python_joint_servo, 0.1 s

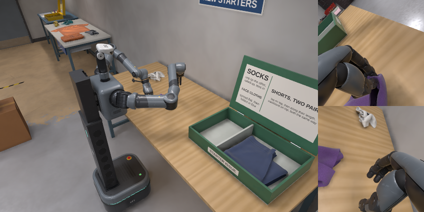R joints 70 52 -51 99 88 -72 -2, 609 -58 180, -6 -7 -100, 48 87 -9, 47, tips 17 15 123, 26 78 125, 6 79 125, -15 80 121. L joints 100 75 -101 140 110 -33 -26, 376 37 88, 0 1 -100, 10 99 1, 0, tips 18 -44 122, 25 -59 126, 6 -55 124, -13 -50 121. Torso joints 570. Base. Camera -311 -1376 1076, 40 72 -56, 85 -52 -6
right.servo_j([1.219, 0.906, -0.888, 1.722, 1.541, -1.259, -0.042])
right.gripper.move(0.047)
right.move_thumb(0.017, 0.015, 0.123)
right.move_index(0.026, 0.078, 0.125)
right.move_middle(0.006, 0.079, 0.125)
right.move_ring(-0.015, 0.080, 0.121)
left.servo_j([1.745, 1.317, -1.761, 2.451, 1.927, -0.573, -0.454])
left.gripper.move(0.000)
left.move_thumb(0.018, -0.044, 0.122)
left.move_index(0.025, -0.059, 0.126)
left.move_middle(0.006, -0.055, 0.124)
left.move_ring(-0.013, -0.050, 0.121)
torso.move(0.570)
base.move(0.000, 0.000, 0.000)

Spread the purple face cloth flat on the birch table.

right.servo_j([1.244, 0.856, -0.903, 1.681, 1.535, -1.267, -0.065])
right.move_thumb(0.017, 0.014, 0.123)
right.move_index(0.027, 0.079, 0.125)
right.move_middle(0.006, 0.078, 0.125)
right.move_ring(-0.016, 0.079, 0.121)
left.servo_j([1.746, 1.316, -1.761, 2.451, 1.927, -0.573, -0.453])
left.move_thumb(0.023, -0.078, 0.101)
left.move_index(0.023, -0.031, 0.112)
left.move_middle(0.006, -0.044, 0.119)
